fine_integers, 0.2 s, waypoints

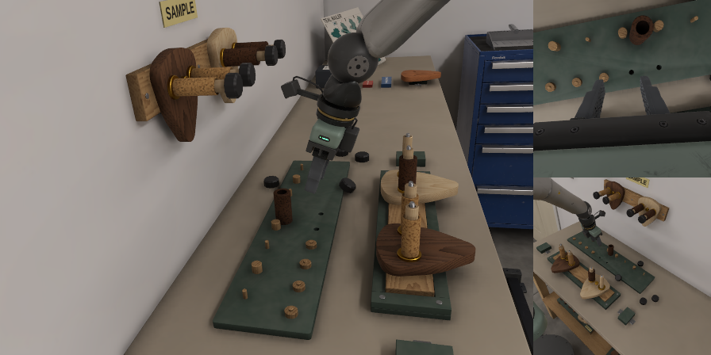R 562 44 133, 31 -5 -95, -9 -100 2, 46. Base. Camera 430 763 482, 27 -87 -42, -96 -26 -9
56202,4434,13310,30639,-1335,4884,4599,0,0,0

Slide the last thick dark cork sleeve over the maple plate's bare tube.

60434,1819,12136,31022,-550,3733,4599,-2,-19,0
